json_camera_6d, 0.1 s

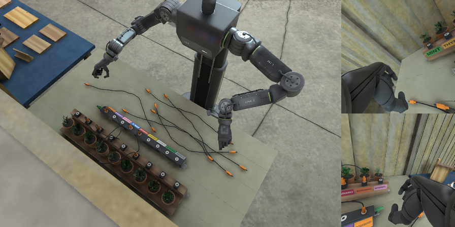R -398 -201 1402, -2 88 47, -97 9 -21, 15, tips 15 20 91, 14 59 92, 6 36 62, -8 34 55, -18 33 50. L 243 154 1197, 4 69 72, 10 -72 68, 19, tips 14 -18 91, 14 -61 92, 5 -36 62, -8 -34 55, -18 -33 50. Base. Camera 1314, 0 -50 -87
{"right": {"position": [-0.398, -0.201, 1.402], "rotation": [0.231, 0.459, -0.858, -0.973, 0.093, -0.212], "gripper": 0.015, "thumb": [0.015, 0.020, 0.091], "index": [0.014, 0.059, 0.092], "middle": [0.006, 0.036, 0.062], "ring": [-0.008, 0.034, 0.055], "little": [-0.018, 0.033, 0.050]}, "left": {"position": [0.243, 0.154, 1.197], "rotation": [-0.994, -0.043, 0.100, 0.100, -0.723, 0.684], "gripper": 0.019, "thumb": [0.014, -0.018, 0.091], "index": [0.014, -0.061, 0.092], "middle": [0.005, -0.036, 0.062], "ring": [-0.008, -0.034, 0.055], "little": [-0.018, -0.033, 0.050]}, "base": [0.000, 0.000, 0.000]}

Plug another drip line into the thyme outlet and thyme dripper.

{"right": {"position": [-0.397, -0.201, 1.402], "rotation": [0.230, 0.459, -0.858, -0.973, 0.093, -0.211], "gripper": 0.015, "thumb": [0.015, 0.020, 0.090], "index": [0.014, 0.059, 0.092], "middle": [0.006, 0.037, 0.062], "ring": [-0.008, 0.035, 0.055], "little": [-0.018, 0.033, 0.050]}, "left": {"position": [0.243, 0.155, 1.197], "rotation": [-0.994, -0.044, 0.098, 0.100, -0.723, 0.683], "gripper": 0.019, "thumb": [0.014, -0.017, 0.090], "index": [0.014, -0.062, 0.092], "middle": [0.005, -0.036, 0.062], "ring": [-0.008, -0.034, 0.055], "little": [-0.017, -0.033, 0.049]}, "base": [-0.042, 0.038, 0.003]}
